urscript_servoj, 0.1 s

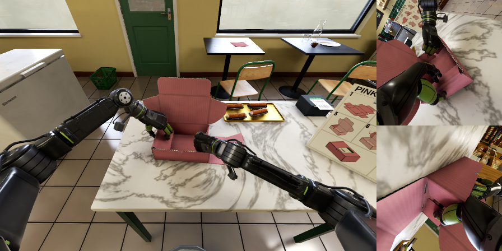R joints 42 35 -63 110 14 -48 -48, 553 -70 50, 92 -15 -36, 3 95 -32, 0, tips 17 38 124, 17 51 125, 7 45 63, -10 43 56, -22 41 51. L joints 66 36 -62 78 97 -72 -64, 541 128 68, 14 -2 -99, 7 100 -1, 36, tips 16 -24 124, 23 -80 125, 6 -70 124, -10 -41 61, -21 -40 55. Torso joints 375. Base. Camera 102 2 549, 73 1 -69, 1 -100 0
servoj([0.7329, 0.6118, -1.0957, 1.9145, 0.2477, -0.8303, -0.8385]) # right
rq_move(255) # right
set_thumb([0.017, 0.038, 0.124]) # right
set_index([0.017, 0.051, 0.125]) # right
set_middle([0.007, 0.045, 0.063]) # right
set_ring([-0.010, 0.043, 0.056]) # right
set_little([-0.022, 0.041, 0.051]) # right
servoj([1.1456, 0.6225, -1.0884, 1.3545, 1.6899, -1.2559, -1.1109]) # left
rq_move(159) # left
set_thumb([0.016, -0.024, 0.124]) # left
set_index([0.023, -0.080, 0.125]) # left
set_middle([0.006, -0.070, 0.124]) # left
set_ring([-0.010, -0.041, 0.061]) # left
set_little([-0.021, -0.040, 0.055]) # left
set_torso([0.375])
set_base([0.000, 0.000, 0.0000])

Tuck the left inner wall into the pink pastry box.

servoj([0.6991, 0.6069, -1.0976, 1.9015, 0.1836, -0.7994, -0.8296]) # right
set_thumb([0.018, 0.067, 0.110]) # right
set_index([0.023, 0.022, 0.110]) # right
set_middle([0.007, 0.045, 0.064]) # right
set_ring([-0.011, 0.042, 0.056]) # right
set_little([-0.021, 0.041, 0.051]) # right
servoj([1.1649, 0.6047, -1.1159, 1.3515, 1.6508, -1.2694, -1.0769]) # left
rq_move(199) # left
set_thumb([0.017, -0.031, 0.123]) # left
set_index([0.023, -0.079, 0.125]) # left
set_middle([0.006, -0.069, 0.124]) # left
set_ring([-0.010, -0.042, 0.059]) # left
set_little([-0.021, -0.041, 0.054]) # left
set_base([0.000, 0.000, 0.0004])
